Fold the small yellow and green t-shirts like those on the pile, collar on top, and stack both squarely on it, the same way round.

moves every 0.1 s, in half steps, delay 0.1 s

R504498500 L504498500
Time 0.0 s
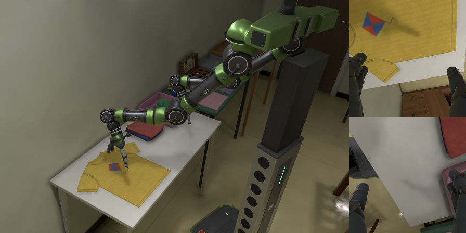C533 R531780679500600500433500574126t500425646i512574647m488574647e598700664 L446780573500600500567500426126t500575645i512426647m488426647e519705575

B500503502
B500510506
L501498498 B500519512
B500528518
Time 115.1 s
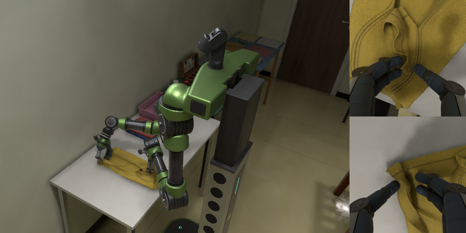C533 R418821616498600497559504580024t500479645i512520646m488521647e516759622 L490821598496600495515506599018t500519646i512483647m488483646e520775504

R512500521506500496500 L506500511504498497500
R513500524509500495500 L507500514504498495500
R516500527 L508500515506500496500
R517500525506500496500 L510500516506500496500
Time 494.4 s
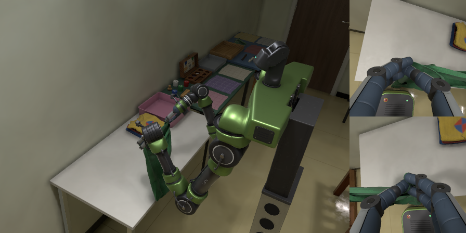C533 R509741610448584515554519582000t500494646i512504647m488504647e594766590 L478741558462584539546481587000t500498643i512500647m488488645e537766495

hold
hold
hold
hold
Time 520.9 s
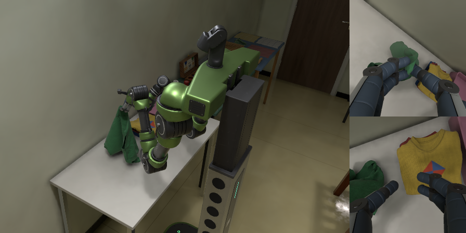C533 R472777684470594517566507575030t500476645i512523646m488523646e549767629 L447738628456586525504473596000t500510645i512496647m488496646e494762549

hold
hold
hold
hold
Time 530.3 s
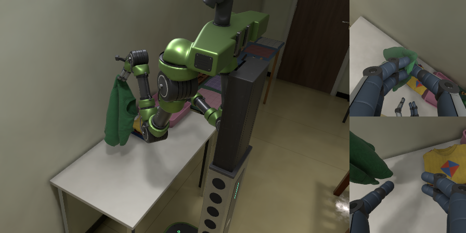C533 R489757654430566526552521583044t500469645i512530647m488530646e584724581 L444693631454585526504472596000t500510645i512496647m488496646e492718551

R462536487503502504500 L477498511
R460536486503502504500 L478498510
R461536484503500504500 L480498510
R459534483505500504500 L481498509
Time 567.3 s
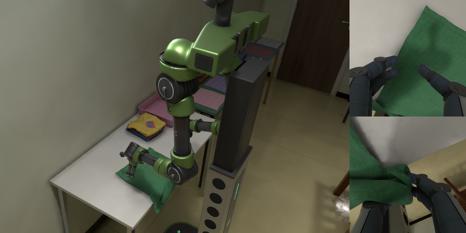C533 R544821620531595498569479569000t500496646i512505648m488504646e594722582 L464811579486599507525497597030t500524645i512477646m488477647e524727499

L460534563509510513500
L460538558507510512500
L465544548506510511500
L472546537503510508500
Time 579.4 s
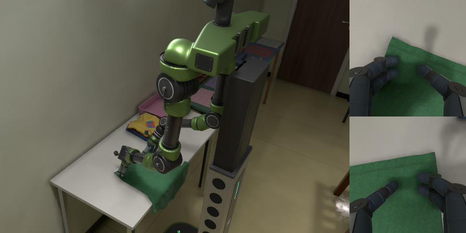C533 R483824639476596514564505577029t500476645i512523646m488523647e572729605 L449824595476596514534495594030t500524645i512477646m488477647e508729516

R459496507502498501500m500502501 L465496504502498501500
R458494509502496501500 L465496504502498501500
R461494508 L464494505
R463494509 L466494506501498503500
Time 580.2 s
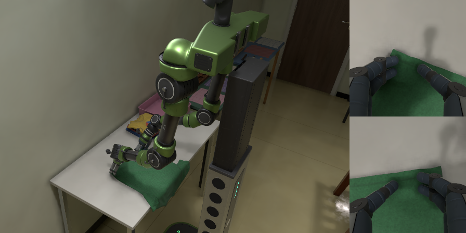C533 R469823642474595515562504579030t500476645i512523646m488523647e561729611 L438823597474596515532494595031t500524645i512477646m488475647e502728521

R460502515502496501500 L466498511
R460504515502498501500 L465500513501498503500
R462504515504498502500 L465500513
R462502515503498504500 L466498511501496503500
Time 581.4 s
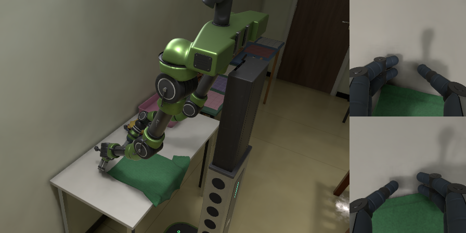C533 R449823650471594517558503582030t500476645i512523646m488524647e541724621 L420824604471594517528491596031t500524645i512477646m488476647e487723532

R468500516 L474494514501498503500
R474502514 L477492511
R480502510 L483494508502498501500
R486500507502500501500 L489496506502498501500
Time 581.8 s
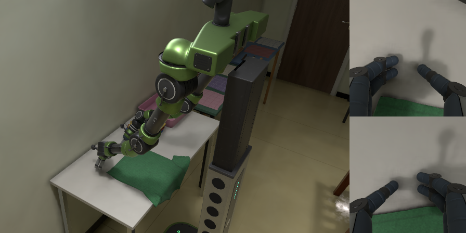C533 R444824653469594518556503583029t500476645i512523646m488523647e533721625 L415823606469594518527491596031t500524645i512477646m488476647e482721536

hold
hold
hold
R503498499
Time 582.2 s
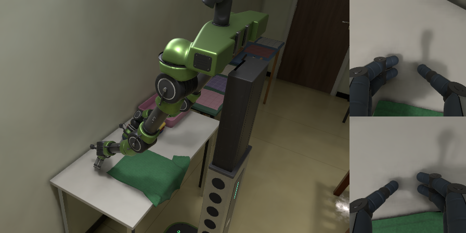C533 R442824653469593518556502583029t500476645i512523646m488523647e530719626 L414823607469593518526490596031t500524645i512477646m488476647e480720537

hold
hold
R505492498498500499500 L505494498
R510484498496500498500 L511486496499500497500
R519474498495502496500 L519478493496502494500
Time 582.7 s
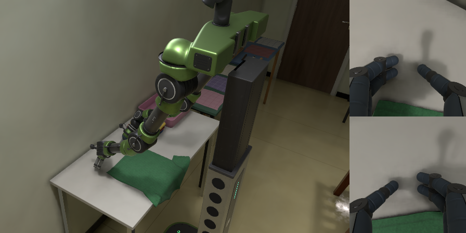C533 R442824653469594518556503583029t500476645i512523646m488523647e530719626 L414823607469593518526490596031t500524645i512477646m488476647e480720537

R526466497494502493500 L527470490494502493500
R537466495492504489500 L538472485492504489500
R548472492490506484500 L547476480489504486500
R555482490489508482500 L553484476489506482500
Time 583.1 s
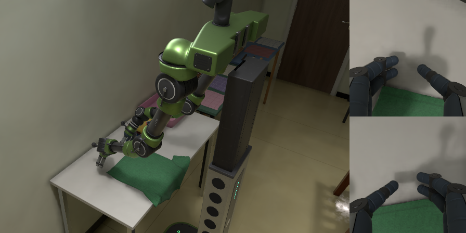C533 R447819653474595514558503582029t500476645i512523646m488523647e537722624 L419819605474595515527492596031t500524645i512477646m488476647e486723533

R556490489487508481500 L557492473487506481500
R557498487487506481500 L557498472487508481500
R558500485487506481500 L557500472485508480500
R553502485489506482500 L554500474487508481500
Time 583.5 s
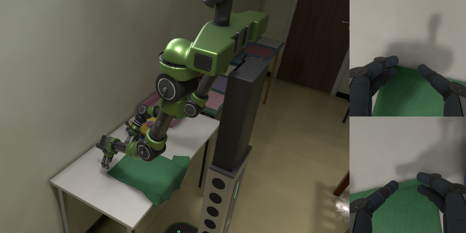C533 R457818651485599508561503579029t500476645i512523646m488523647e542724621 L428818601485598509530496595031t500524645i512477646m488476647e490725530

R548502487491506482500 L549502476489508482500
R539502487492504485500 L538502480491506487500
R529500489493502490500 L527502484493504490500
R516500494496502494500 L518500491
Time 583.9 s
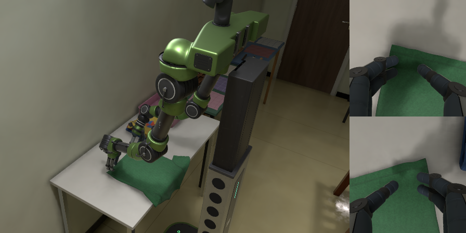C533 R464818649495600503564501577029t500476645i512523646m488523647e546725620 L436818597495600503534499594031t500524645i512477646m488476647e492725528

L509500495499502497500
hold
hold
L501498498
hold
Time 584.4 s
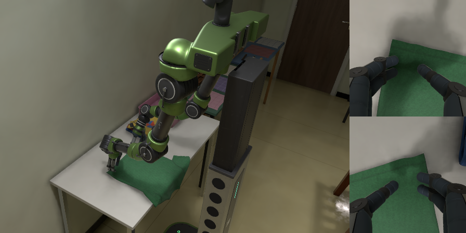C533 R466818648497600502564501577029t500476645i512523646m488523647e546726620 L437818596497600502535499594031t500524645i512477646m488476647e493726528

hold
hold
R504498497 L503498499
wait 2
R501498498
hold
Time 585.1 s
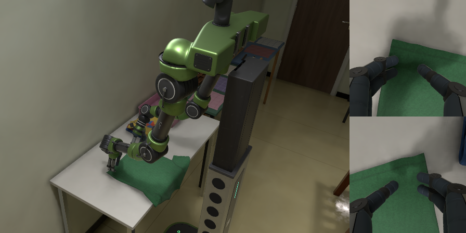C533 R466818648497600502564501576029t500476645i512523646m488523647e546726620 L437818596497600502535499594031t500524645i512477646m488476647e493726528

hold
L501498498
R503496499
Re503510499 L501496498e504510497
Re505520498 Le504520495
Re506528496 Le508528493
Re509532495 Le508532493
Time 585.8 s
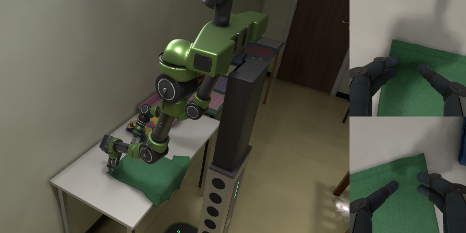C533 R466818648497600502564501576029t500476645i512523646m488523647e547727620 L437818596497600502535499594031t500524645i512477646m488476647e493727527

Re509536495 Le509538491
Re510542493 Le511542492
Re510546493 L503498499e511548492
Re510550493 Le511552492
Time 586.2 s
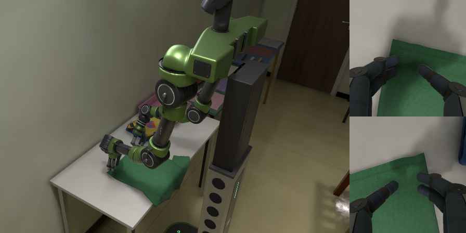C533 R466818648497600502564501577029t500476645i512523646m488523647e549733618 L437818596496600502535499594031t500524645i512477646m488476647e495733526

Re510554493 Le511554492
Re509556495 Le508556493
R500496500e506556496 Le507556494
Re506556496 Le505556494
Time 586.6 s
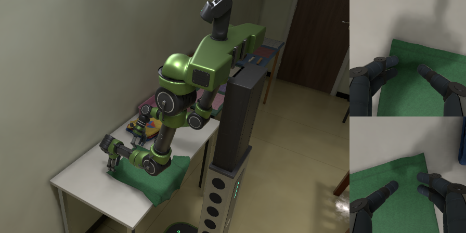C533 R466818648497600502564501576029t500476645i512523646m488523647e551742617 L437818596496600502535499594031t500524645i512477646m488476647e497742524

Re505556498 Le504556495
Re504556497 Le504556497
R501500498e503556499 Le501556498
Re500554500 Le500554500
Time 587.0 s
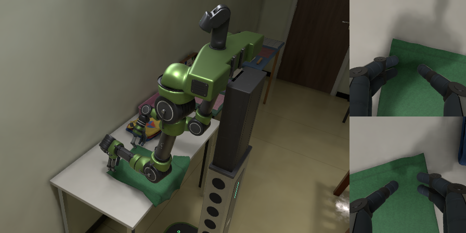C533 R466818648497600502564501576029t500476645i512523646m488523647e553751616 L438818596496600502535499594031t500524645i512477646m488476647e499751523

Re500554500 Le500554500
Re497554501 Le499554502
Re497550501 Le497550501
Re496542503 Le496542503
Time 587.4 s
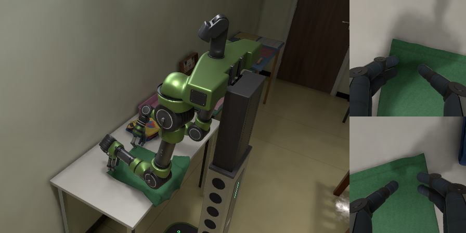C533 R466818648497600502564501576029t500476645i512523646m488523647e553761616 L438818596496600502535499594031t500524645i512477646m488476647e499761522

Re496536503 L501500498e496536503
Re496530503 Le496530503
R503500499
Re496518503 Le496518503
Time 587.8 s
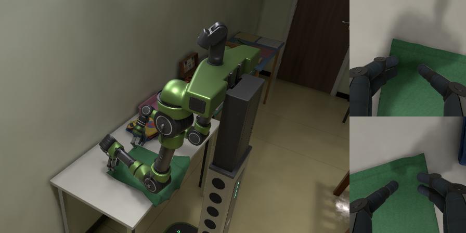C533 R466818648497600502564501577029t500476645i512523646m488523647e553767616 L438818596497600502535499594031t500524645i512477646m488476647e499767522

hold
hold
R500500500
hold
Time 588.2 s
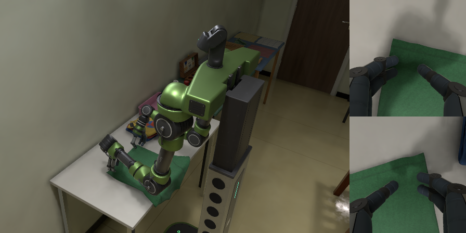C533 R466818648497600502564501576029t500476645i512523646m488523647e553770616 L438818596497600502535499594031t500524645i512477646m488476647e499770523

hold
hold
R501504498 L501504498
R501510498 L500510500
R501516498 L500518500499500497500
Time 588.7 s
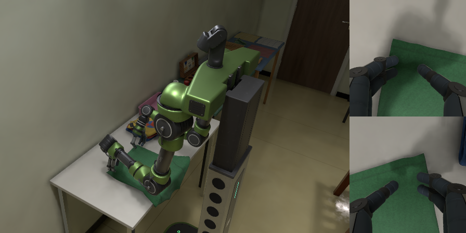C533 R466818648497600502564501576029t500476645i512523646m488523647e553770616 L437818596497600502535499594031t500524645i512477646m488476647e499770523

R503522499499500497500 L502522501
R501526498 L502526501
R500528500 L500526500
R501524498 L500524500
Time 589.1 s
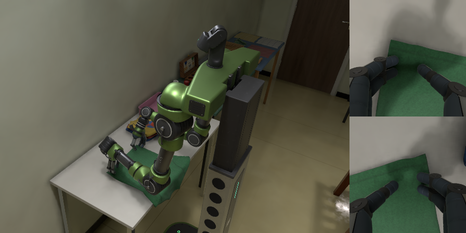C533 R466822648498600501564501576029t500476645i512523646m488523647e553770616 L437822596498600501535499594031t500524645i512477646m488476647e498770523

R501518498 L500518500499500497500
hold
R501504498500500500500
hold
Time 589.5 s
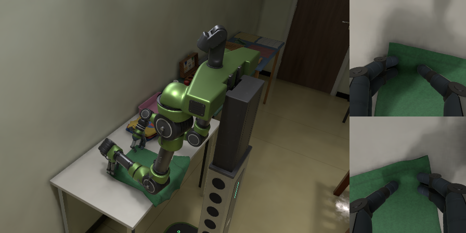C533 R466825648498600501564500576029t500476645i512523646m488523647e552770616 L437825597499600501535500594031t500524645i512477646m488476647e498769524

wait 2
L503502499
R502502501
hold
R503504499 L501502498
L501504498
Li500500501m500501500
Rm500501499
hold
Rm500501500
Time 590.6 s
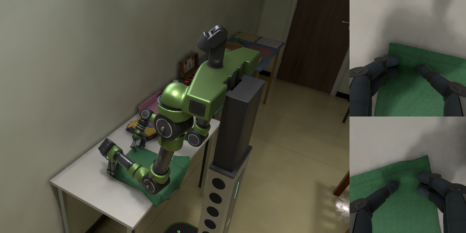C533 R466825648498600501564500577029t500476645i512523646m488523646e552770616 L437825596499600501535500594030t500524645i512477647m488477647e498769524

Lt500500501
Ri500500501m500501501
hold
Lt500499500
R500502500m500501501 Li500499500
R498502499i500501500 L498502499
R494504499t500499501 L494502499
R487504500 L487502500
R479504501498500499500 L479502501
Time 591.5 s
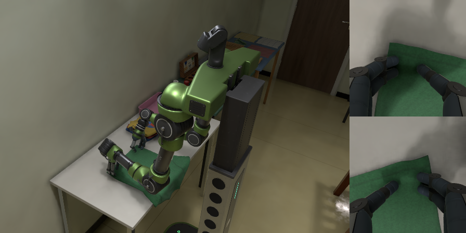C533 R465825648498600501564500576030t500476645i512523647m488523646e552769616 L437825597499600501535500594029t500524646i512477647m488477647e497769524

R474504503 L472502503501500503500
R470504504t500499500 L467502504m500499500
R470504504 L464502505t500501500
R469504505 L464502505500498500500
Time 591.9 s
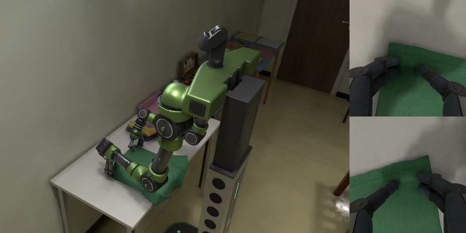C533 R461825649499600500565501576030t500476646i512523647m488523647e548769618 L433825597498600501535500594029t500524646i512477646m488478646e495769525

R468502507 L465502508
R468502507m500500501 L465502508
R469502510500500500500 L464502510m500499500
R469504510 L466502511i500498500
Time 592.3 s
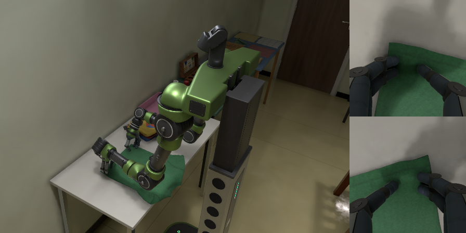C533 R456825650499600500565501576030t500476646i512523647m488523647e543767621 L427825598498600501534500594029t500524646i512477646m488477646e490767528

R470504512 L468502512t500500499
R470502512 L467502513i500498501
R470502512 L467500513
R470504512m500501500 L466500515
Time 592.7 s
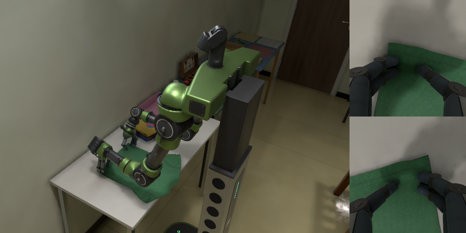C533 R451825652499600500565500576030t500476646i512523647m488523647e538765623 L422826600499600501534500594030t500524645i512477646m488477646e486765531

R470504512 L467502513502498501500t500497500i500502500m500502500
R472502513502498501500 L467502513t500494499i500505499m500505499
R472502513 L467502513
R472504513 L469500514
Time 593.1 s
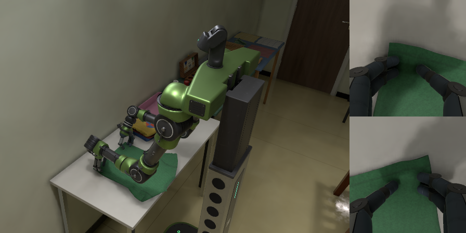C533 R446825654499600500564500577030t500476646i512523647m488523647e533763626 L416826603498600501534499594025t500521644i512479646m488479646e481763534

R474504512500498500500m500501500 L471500515t500499500m500501500
R477502511i500499500 L474500512500498500500t500501501m500500501
R482502509 L480500510i500499501m500499501
R488502507 L486502507
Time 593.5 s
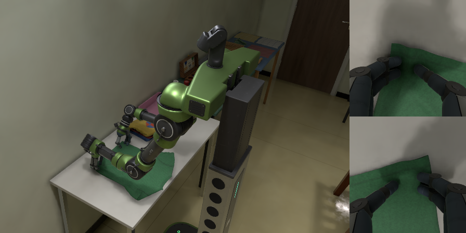C533 R441825656499600501564500577030t500476646i512523647m488523646e528760628 L411826605498600501533499594020t500519644i512482645m488482645e476760537

hold
Rm500501501 L496502503
Ri500501501 L500502500
Lt500501501
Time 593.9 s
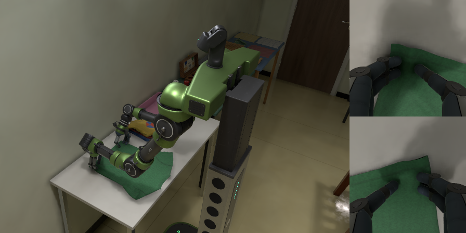C533 R439825657499600501564500577029t500476646i512522647m488523647e527759629 L409826606498600501532499595021t500520645i512481646m488481646e474759539

Ri500501500
hold
Rm500501500 Lt500498499i500500501m500500501
R503496499 L503494499t500492497i500505499m500505499
R504486495 L505484498t500484493i500512496m500512496
R510470493501498503500 L512466497t500480491i500516494m500516494
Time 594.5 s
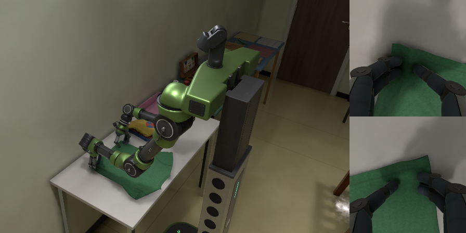C533 R439825657499600501563500577030t500476646i512523647m488523647e527759629 L409825606498600501533499595015t500516644i512484646m488484646e474759539

R515454487 L519452491t500486494i500512496m500512496
R530452474m500499500 L538452485500502500500t500495499i500505499m500505499
R545460461500500500500 L556460475t500499501i500502500m500502500
R558474452498502499500 L570472469498502499500t500501502i500500501m500500501
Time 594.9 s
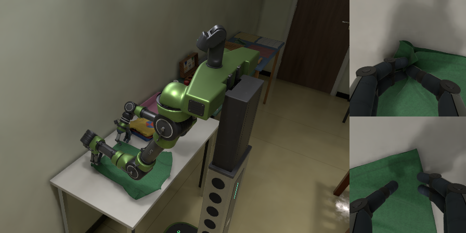C533 R442818655498600501563500578030t500475646i512523647m488523647e530761627 L413819605498600501533499594000t500505640i512492643m488492643e477761537

R564480448 L574480464t500503502i500499501m500499501
R565486446498504499500 L577486463499502497500t500504503i500498502m500498502
R566488444 L578490461t500504502
R566492444499504497500 L578490461499500497500t500503502i500498501m500498501
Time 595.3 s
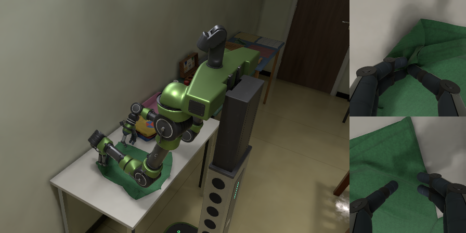C533 R453815646498600500564501577030t500475646i512523647m488523647e541766621 L425815599499600501534500594001t500509643i512490645m488491645e487766530

R566492444 L576492460t500507502i500495501m500494501
R567494445 L576494460499500497500i500495501
R560496453501502498500 L567496465m500496501
R539498468 L546498477
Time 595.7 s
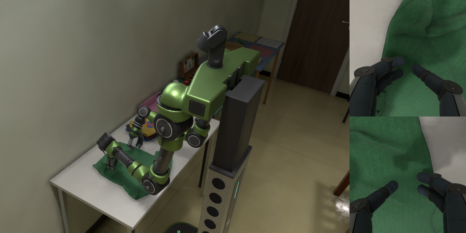C533 R464814637499600500565500576030t500475646i512523647m488523647e552770614 L438814593500600500534500594012t500515645i512486646m488485646e498769523

hold
R504500495498502499500 L506500496498500499500
hold
hold
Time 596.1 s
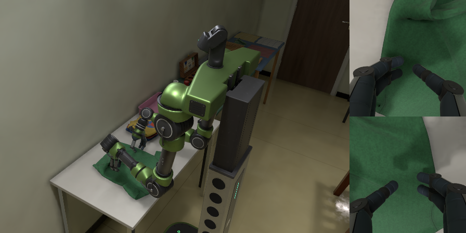C533 R467814634500600500566500575030t500475646i512523647m488523647e557770612 L442814591500600500534500594014t500516645i512485647m488485647e502770520

hold
hold
R503500499
R501502498
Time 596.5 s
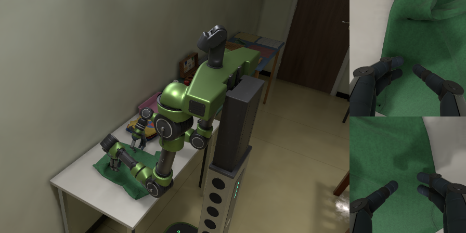C533 R467814634500600500566500575030t500475646i512523647m488523647e557770612 L442814591500600500534500594014t500516645i512485647m488485647e502770520

R501504498
R501506498
R503506499
R502506501
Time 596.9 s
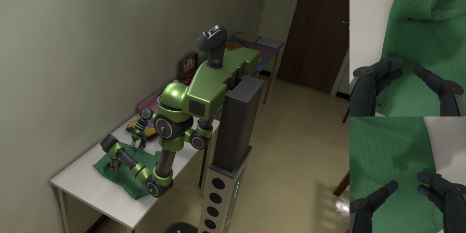C533 R467815634500600500566500575030t500475646i512523647m488523647e557770612 L442814591501600500534500594014t500516645i512485647m488485647e502770520

hold
hold
R501500498
hold
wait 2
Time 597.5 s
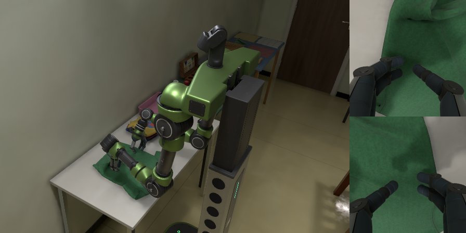C533 R467816634500600500566500575030t500475646i512523647m488523647e557771612 L442814591500600500534500594014t500516645i512485647m488485647e502770520

hold
R503500499
R503504499
hold
R500506500
R500506500
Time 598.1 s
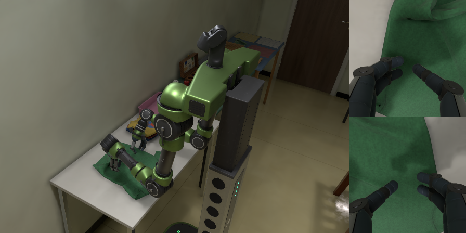C533 R467816634500600500566500575030t500475646i512523647m488523647e557771612 L442814591500600500534500594014t500516645i512485647m488485647e502770520

hold
hold
R503500499
hold
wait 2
